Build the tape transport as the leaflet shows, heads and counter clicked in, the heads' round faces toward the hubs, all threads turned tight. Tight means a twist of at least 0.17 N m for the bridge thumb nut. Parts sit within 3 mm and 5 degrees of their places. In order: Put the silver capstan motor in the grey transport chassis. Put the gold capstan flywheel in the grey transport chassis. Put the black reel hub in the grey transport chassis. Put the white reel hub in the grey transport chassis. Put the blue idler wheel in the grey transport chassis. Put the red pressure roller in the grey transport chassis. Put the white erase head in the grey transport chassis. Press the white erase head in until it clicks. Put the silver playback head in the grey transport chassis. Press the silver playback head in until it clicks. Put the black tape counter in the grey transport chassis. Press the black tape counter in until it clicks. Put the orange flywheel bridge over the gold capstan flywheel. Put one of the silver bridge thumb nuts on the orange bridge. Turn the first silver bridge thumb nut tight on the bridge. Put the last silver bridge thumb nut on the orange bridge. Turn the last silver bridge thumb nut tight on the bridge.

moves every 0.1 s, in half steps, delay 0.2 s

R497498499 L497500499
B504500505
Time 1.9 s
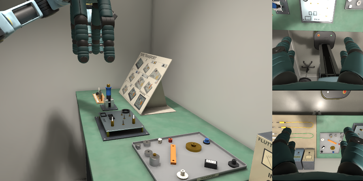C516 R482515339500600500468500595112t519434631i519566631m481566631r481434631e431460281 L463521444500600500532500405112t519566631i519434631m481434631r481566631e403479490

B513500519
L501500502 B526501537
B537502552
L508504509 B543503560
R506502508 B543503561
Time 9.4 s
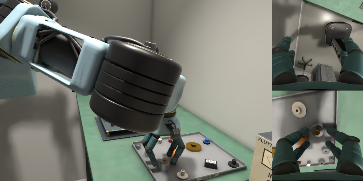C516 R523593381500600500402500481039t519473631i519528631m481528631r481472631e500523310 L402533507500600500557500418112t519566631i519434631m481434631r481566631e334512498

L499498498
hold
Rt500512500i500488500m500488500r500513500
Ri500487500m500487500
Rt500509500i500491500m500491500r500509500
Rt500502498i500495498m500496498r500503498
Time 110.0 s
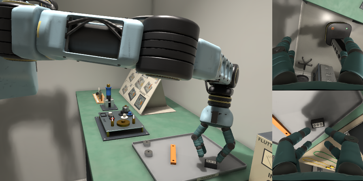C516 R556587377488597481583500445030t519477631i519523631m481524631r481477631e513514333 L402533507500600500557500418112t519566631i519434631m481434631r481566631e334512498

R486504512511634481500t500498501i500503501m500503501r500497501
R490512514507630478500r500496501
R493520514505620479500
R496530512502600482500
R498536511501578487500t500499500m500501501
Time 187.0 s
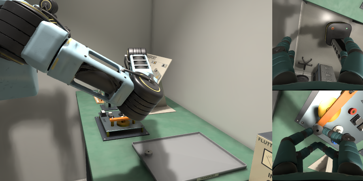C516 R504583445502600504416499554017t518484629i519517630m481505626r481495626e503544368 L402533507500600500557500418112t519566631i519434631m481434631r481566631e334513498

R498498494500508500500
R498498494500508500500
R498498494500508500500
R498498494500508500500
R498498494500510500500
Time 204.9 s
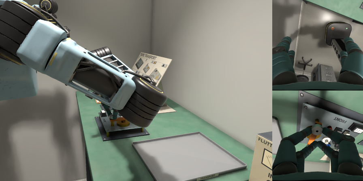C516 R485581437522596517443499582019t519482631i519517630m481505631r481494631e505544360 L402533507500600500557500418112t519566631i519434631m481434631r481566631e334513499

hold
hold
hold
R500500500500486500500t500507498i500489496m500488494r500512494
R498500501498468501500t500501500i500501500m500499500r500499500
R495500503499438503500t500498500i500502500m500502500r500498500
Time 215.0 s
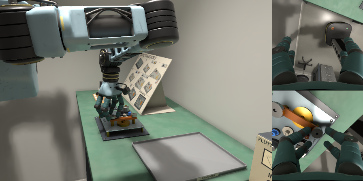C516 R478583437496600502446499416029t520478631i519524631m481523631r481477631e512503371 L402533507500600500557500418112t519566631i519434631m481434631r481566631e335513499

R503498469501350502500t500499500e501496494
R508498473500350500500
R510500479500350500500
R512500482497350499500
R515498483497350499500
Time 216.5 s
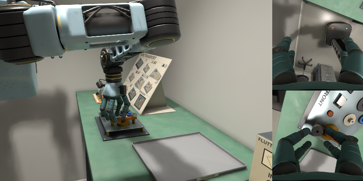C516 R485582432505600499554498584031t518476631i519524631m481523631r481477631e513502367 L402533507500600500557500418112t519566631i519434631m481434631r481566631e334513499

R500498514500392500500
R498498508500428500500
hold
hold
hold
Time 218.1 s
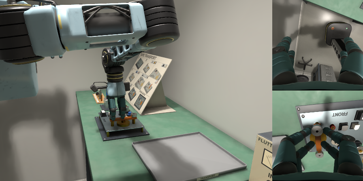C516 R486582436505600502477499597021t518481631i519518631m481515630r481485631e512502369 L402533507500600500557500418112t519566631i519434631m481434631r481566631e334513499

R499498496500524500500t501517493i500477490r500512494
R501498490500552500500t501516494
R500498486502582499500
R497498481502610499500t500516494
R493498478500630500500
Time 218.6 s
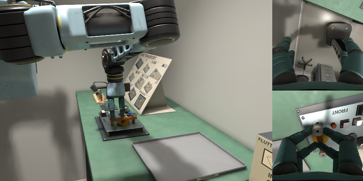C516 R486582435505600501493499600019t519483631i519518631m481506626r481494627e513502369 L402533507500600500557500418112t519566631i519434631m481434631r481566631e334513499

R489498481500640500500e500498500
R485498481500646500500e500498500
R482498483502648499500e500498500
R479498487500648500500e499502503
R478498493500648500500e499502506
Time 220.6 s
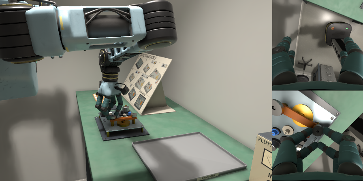C516 R478583438496600503427499431019t518483631i519518631m481506626r481494627e512503371 L402533507500600500557500418112t519566631i519434631m481434631r481566631e334513499

R522500500500648500500
R521500495500648500500
R520500491501640502500
R517498489500622500500
R511498491500590500500
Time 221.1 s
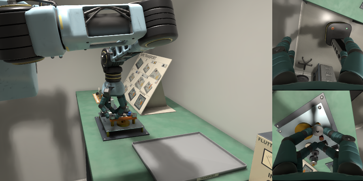C516 R483583439501600505404499528019t519483631i519518631m481506626r481494627e512502371 L402533507500600500557500418112t519566631i519434631m481434631r481566631e335513499

R506498494500554500500
hold
hold
hold
Ri501477490
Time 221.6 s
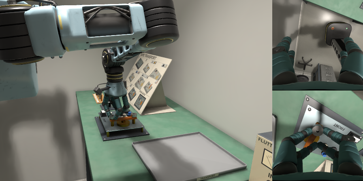C516 R485583438503600505429499570019t519483631i519518631m481506626r481494627e512502370 L402533507500600500557500418112t519566631i519434631m481434631r481566631e335513499

R499500498500498500500t500512496i501482493m500493497r500507497
R497500499500486500500t500504499i500494498m500498499r500502499
R496500501500470500500t500499500i500501500m500501500r500499500
R491498504500438500500t500497500i500503500m500503500r500497500e497496507
R486498504500408500500t500495500i500505500m500505500r500495500e497496509
R482498505502382499500t500494500i500506500m500511502r500489502
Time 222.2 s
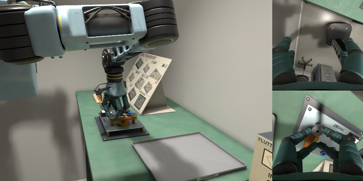C516 R484583438502600505425499566021t519482631i519519631m481507627r481493627e512502370 L402533507500600500557500418112t519566631i519434631m481434631r481566631e334513499

R479500502502366499500i500503500m500512503r500488503
R477500498500356500500t500499500m500511503r500489503
R478498493500352500500
R478498488500350500500m500504502r500496502
R480500485500350500500r500497501
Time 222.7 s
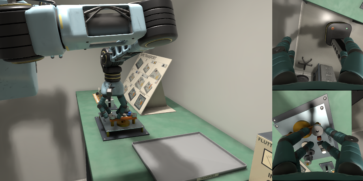C516 R481582439499600505400499493032t519475631i519524631m481519629r481481629e512502371 L402533507500600500557500418112t519566631i519434631m481434631r481566631e334513499

R482500481500350500500m500502501e500500500
R488500479500350500500e500500500
R492498477500352500500e501498497
R496498476500352500500e501498497
R502498474500352500500
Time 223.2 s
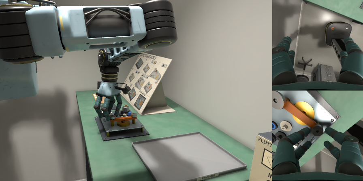C516 R477582437495600501456499410032t519476631i519524631m481523631r481477631e512503371 L402533507500600500557500418112t519566631i519434631m481434631r481566631e334513499

R507500474500350500500
R510500476500350500500
R513500479500350500500
R516498484500350500500
R518498488500350500500e501496494
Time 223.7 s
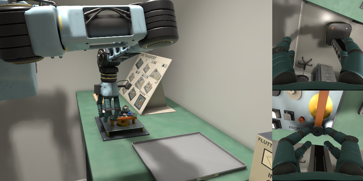C516 R477582432497600497555499417032t519476631i519524631m481523631r481477631e512503370 L402533507500600500557500418112t519566631i519434631m481434631r481566631e334513499

R522498493500350500500e499492498
R524498496499352498500
R523498502499352498500
R522498504500352500500
R518500509500350500500
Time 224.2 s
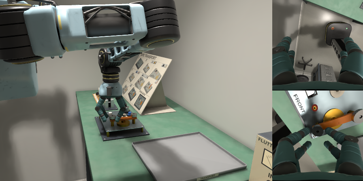C516 R481582430502600496600499506032t519476631i519524631m481523631r481477631e513502368 L402533507500600500557500418112t519566631i519434631m481434631r481566631e334513499

R516500513500350500500
R511500517500350500500e499496503
R508498519500354500500e497494507
R504498517500370500500
R500498514500392500500
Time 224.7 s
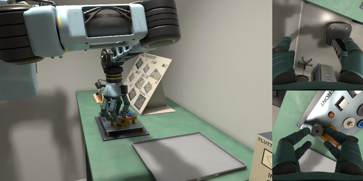C516 R485582433505600499545499589032t519476631i519524631m481523631r481477631e513502368 L402533507500600500557500418112t519566631i519434631m481434631r481566631e335513499

R498500508500428500500
hold
hold
hold
hold
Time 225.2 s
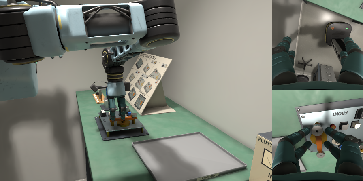C516 R486582436505600502478499598032t519476631i519524631m481523631r481477631e513502369 L402533507500600500557500418112t519566631i519434631m481434631r481566631e335513499

hold
Rt500505500i500490500m500495500r500505500
R499498496
Rt500505500i500495500m500495500
Ri500500499m500495500r500505500
Rt500499500i500500499m500495500r500505500
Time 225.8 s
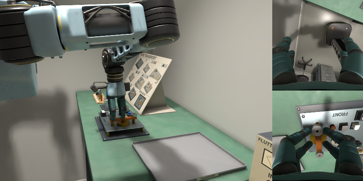C516 R486582436505600502477499597022t519480631i519518632m481520631r481480631e513502369 L402533507500600500557500418112t519566631i519434631m481434631r481566631e335513499

Rt500502500i500496499m500499500r500501500
Rt500507498i500487497m500492497r500508497
Rt500513495i500479492m500484493r500515493
Rt500516493i500475489m500480490r500519490
Rt500515494m500486493r500514493
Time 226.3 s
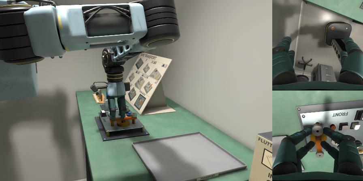C516 R486582436505600502477499597020t519482631i519518631m481513630r481487630e513502368 L402533507500600500557500418112t519566631i519434631m481434631r481566631e335513499

R499498496500508500500t500515494i500475489m500489495r500511495
R499498496500524500500
R501498490500550500500
R499498484500582500500
R497498481500608500500
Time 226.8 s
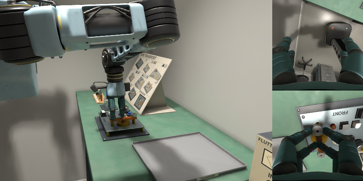C516 R486582435505600502484499599018t519483630i519517631m481505627r481494627e513502368 L402533507500600500557500418112t519566631i519434631m481434631r481566631e335513499

R493498478500628500500e501496497
R490498478500640500500
R487498480500646500500
R482498483500648500500
R479498487500648500500
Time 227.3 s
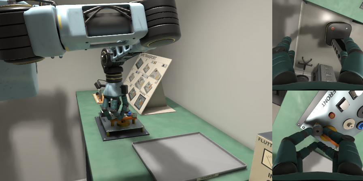C516 R485582432505600498560499580018t519483630i519517631m481505627r481494627e513502368 L402533507500600500557500418112t519566631i519434631m481434631r481566631e334513499

R477498491500648500500e499500506
R478498496500648500500
R476498500500650500500
R477498506500650500500
R480498509500650500500
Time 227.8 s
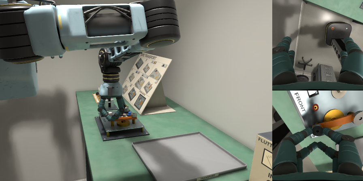C516 R481582430501600495599499490018t519483630i519517631m481505627r481494627e513502368 L402533507500600500557500418112t519566631i519434631m481434631r481566631e334513499

R482498512500648500500e497500509
R487498516500648500500
R491498518500648500500
R495498521500648500500
R499500520502648499500
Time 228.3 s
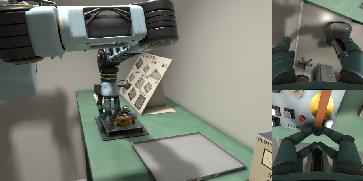C516 R477582433496600497542499409018t519483630i519518631m481505627r481494627e512503370 L402533507500600500557500418112t519566631i519434631m481434631r481566631e334513499

R503500519502648499500
R508498519502648499500e497494507
R513498515500650500500e498490504
R516498513500650500500
R520498508500650500500
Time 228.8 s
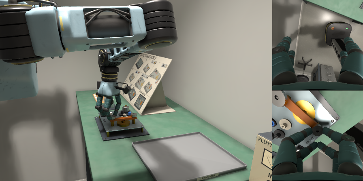C516 R477582437495600502443499418018t519483630i519517631m481505627r481494627e512503371 L402533507500600500557500418112t519566631i519434631m481434631r481566631e335513499

R521498505500648500500t500515495i500474488
R522498500502648499500
R521498495502648499500
R520498491502638499500
R517500489500622500500
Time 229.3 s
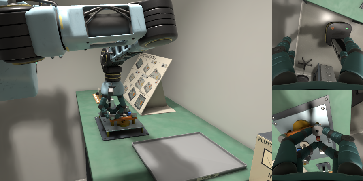C516 R481582439499600505400499507018t519482631i519517631m481505627r481494627e512502371 L402533507500600500557500418112t519566631i519434631m481434631r481566631e335513499

R512500489500590500500e501494497
R507500493500554500500
hold
hold
hold
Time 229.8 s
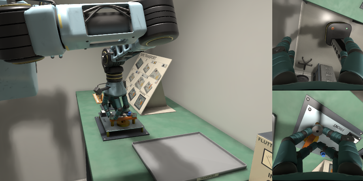C516 R484582438503600505427499569018t518482631i519517631m481505627r481494627e512501370 L402533507500600500557500418112t519566631i519434631m481434631r481566631e334513499

hold
R497498499500486500500t500511496i500480492m500492496r500508496
R496498501500468500500t500504499i500493498m500497499r500503499
R492498503500438500500t500499500i500501500m500501500r500499500
R486500504500408500500t500497500i500503500m500503500r500497500
R482500505500382500500t500495500i500505500m500505500r500495500
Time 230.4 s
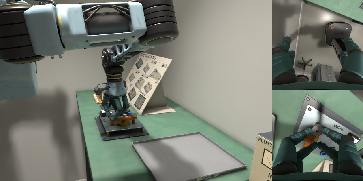C516 R484582438503600505425499566019t519482631i519518631m481506627r481494627e512501370 L402533507500600500557500418112t519566631i519434631m481434631r481566631e334513499

R479500502500366500500t500494500i500505499m500512502r500489502
R477498498501358502500t500497500m500513503r500488503e499502503
R478498493501354502500i500501500m500511503r500489503e497500507
R479498490501354502500t500501500m500507502
R481500486500354500500m500504501r500496501
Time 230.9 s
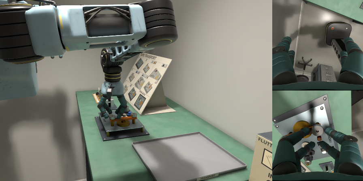C516 R481582439499600505400499493032t519476631i519524631m481516629r481484629e512502371 L402533507500600500557500418112t519566631i519434631m481434631r481566631e334513499

R483500482500354500500
R485500478500352500500m500502500
R492500477501352502500
R495498475501352502500r500499500
R501498473501352502500e501498494
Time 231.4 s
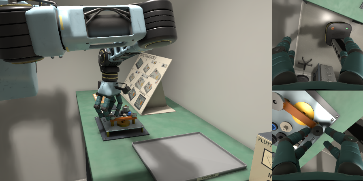C516 R477582437495600501454499411031t519477631i519523631m481523631r481478631e512503371 L402533507500600500557500418112t519566631i519434631m481434631r481566631e334513499

R505498475500352500500e501492494
R509500477502354499500
R513500479500354500500
R516500484500354500500
R520498487500352500500
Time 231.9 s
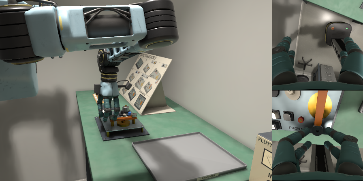C516 R477582432496600496552499415031t519477631i519523631m481524631r481477631e512503370 L402533507500600500557500418112t519566631i519434631m481434631r481566631e335513499

R520500491500352500500
R521500495500352500500e501494497
R522500500500354500500e501492497
R522498504501354502500e501492494
R520498508501354502500
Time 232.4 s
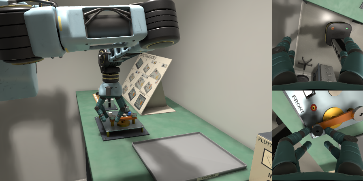C516 R481582430501600495600499501031t519477631i519523631m481524631r481477631e513503368 L402533507500600500557500418112t519566631i519434631m481434631r481566631e335513499

R517498510500356500500
R512500514500370500500
R508500512500392500500
R503500508500428500500
hold
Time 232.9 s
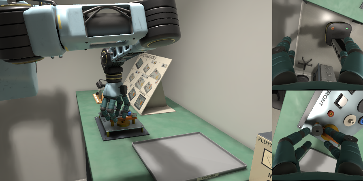C516 R485582432505600498553499585031t519477631i519523631m481524631r481477631e513502368 L402533507500600500557500418112t519566631i519434631m481434631r481566631e334513499

hold
hold
hold
hold
Rt500510500i500494500m500489500r500510500
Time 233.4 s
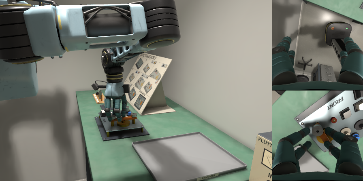C516 R486582434505600500524499597031t519477631i519523631m481524631r481477631e513502368 L402533507500600500557500418112t519566631i519434631m481434631r481566631e334513499

R501498497
Rt500506500i500494500m500495500r500504500
R502498499t500500499i500499499m500496500r500504500
Rt500515494i500478491m500482492r500518492
Rt500527486i500462478m500465478r500535479
Rt500536477i500453463m500458464r500542465
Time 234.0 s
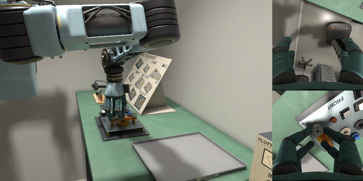C516 R486582434505600500525499597022t519481632i519520632m481514631r481485631e513502368 L402533507500600500557500418112t519566631i519434631m481434631r481566631e334513499

Rt500535478i500455465m500467471r500533472
R499498498502510499500t500533480i500455466m500468473r500532474
R499498496500524500500i500454465m500468472r500532473
R497498492500554500500t500533480m500467472
R494498487500588500500e501494497
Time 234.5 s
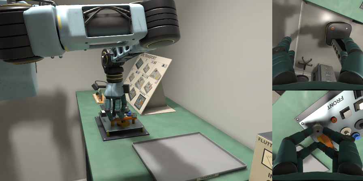C516 R486583433505600500527499596017t519484630i519517631m481504627r481495627e513502368 L402533507500600500557500418112t519566631i519434631m481434631r481566631e334513499

R490498485500614500500
R486498486500630500500
R484498487500636500500
R482498491500638500500
R481498493500638500500
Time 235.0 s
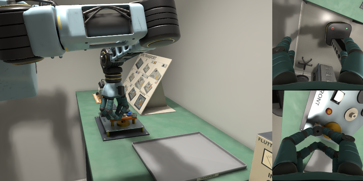C516 R484583431504600496580499560017t519484630i519517631m481504627r481495627e513502368 L402533507500600500557500418112t519566631i519434631m481434631r481566631e335513499

R479498497500638500500e499500506
R479498502500638500500e499498506
R482498505500638500500e499500506
R481498508500638500500e499502506
R483498511500638500500e499502506
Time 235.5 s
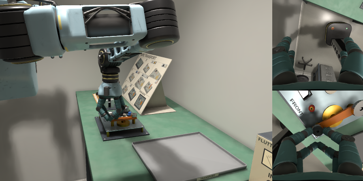C516 R480583430499600495595499470017t519484630i519517631m481504627r481495627e513503369 L402533507500600500557500418112t519566631i519434631m481434631r481566631e334513499

R487498513500638500500e499502506
R491498516502636499500e499500503
R495498518502636499500e499500503
R498496518500636500500e499498503
R501496516500628500500e499498503
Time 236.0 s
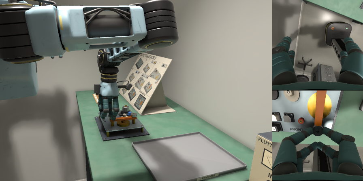C516 R477583434495600498530499405017t519484630i519517631m481504627r481495627e512503370 L402533507500600500557500418112t519566631i519434631m481434631r481566631e334513499

R503498515500614500500e499496503
R505498511500592500500
R504496507502566499500
R502496503502546499500
R501496502502534499500
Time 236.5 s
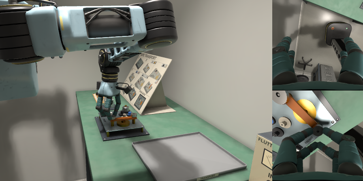C516 R477583437495600501453499412017t518484630i519517631m481504627r481495627e512503371 L402533507500600500557500418112t519566631i519434631m481434631r481566631e335513499

R501498502500526500500
R500498500500520500500
R500496500500514500500
R499496498500512500500
R499496498500510500500
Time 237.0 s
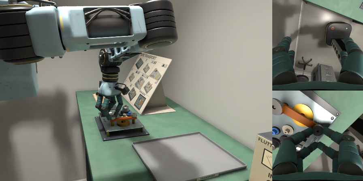C516 R478583438495600503435499424017t518484630i519517631m481504627r481495627e512503371 L402533507500600500557500418112t519566631i519434631m481434631r481566631e334513499

R499498498500510500500
R499498498500510500500
R499498498500510500500
R499496498500510500500
R499496498500510500500
